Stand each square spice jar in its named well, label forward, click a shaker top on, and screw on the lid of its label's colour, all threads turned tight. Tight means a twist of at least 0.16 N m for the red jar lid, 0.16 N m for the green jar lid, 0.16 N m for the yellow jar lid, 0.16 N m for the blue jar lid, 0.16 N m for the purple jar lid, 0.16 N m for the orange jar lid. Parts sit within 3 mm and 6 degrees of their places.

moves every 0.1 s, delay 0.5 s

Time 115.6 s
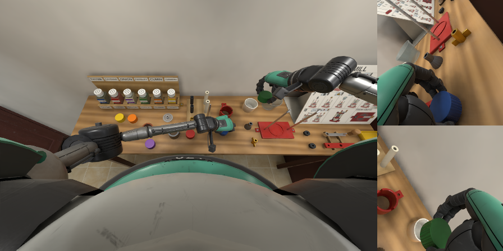C564 R579600335517598506465500594040t513518624i523572625m506574625r490543556l478542551e629539241 L548649316518596521404522483040t514483624i524427625m506428625r490460562l479460556e438586280 E500563

L434485499500474501500
L434489504500472501500r500499499l500499499
Rt503521496i499491498 L434492508501472501500e468488469
L433495513501472500500
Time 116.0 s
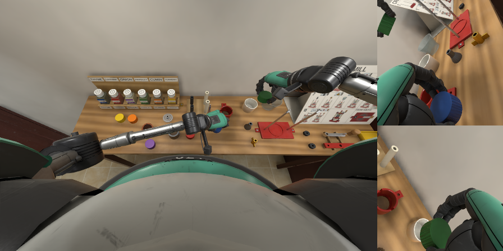C564 R579600335517598506465500594040t513518624i523572625m506574625r490543556l478542551e629539241 L533633313515596524409523465040t514483624i524428625m506428625r490460559l479460554e422587271 E500563

L434496517500473500500r499499499
L435497522500474501500
L437499526500475501500
L438500529500477501500t502470492m499513496r500498499
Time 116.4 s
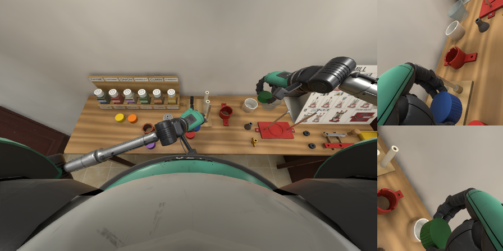C564 R579600335516598506465500594040t513518624i523572625m506574625r490543556l478542551e629539241 L506626313505596527427523435040t514483624i524428625m506428625r490459557l478459552e406586255 E500563

L443501528500482500500e485483499
L453501525500487501500e487485502
L468501518501492501500t502477495i498512497m500510497l500500499e492490502
L485501509t502479496i498511498
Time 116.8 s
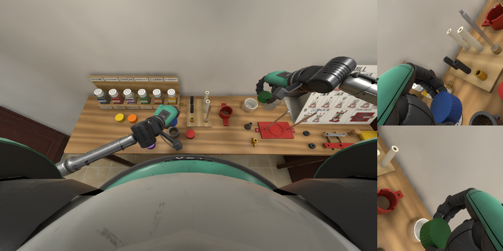C564 R579600335516598506465500594040t514517624i523572625m506574625r490543556l478542551e629539241 L476624321494596527460523411040t514483624i524428625m506428625r490458556l478458551e394578245 E500563

L496500502500499500500
hold
hold
B500502500
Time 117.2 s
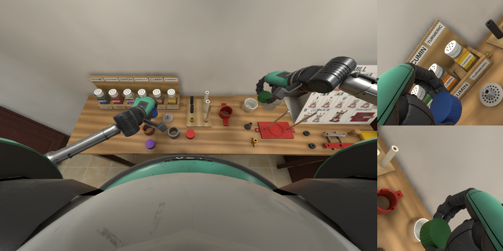C564 R579600335517598506465500594040t514517624i523572625m506574625r490543556l478542551e629539241 L457625330488596525480522405040t513483624i524428625m506428625r490457556l478458551e389573244 E500563

B500508500
B500517500
B500527500
B500536499
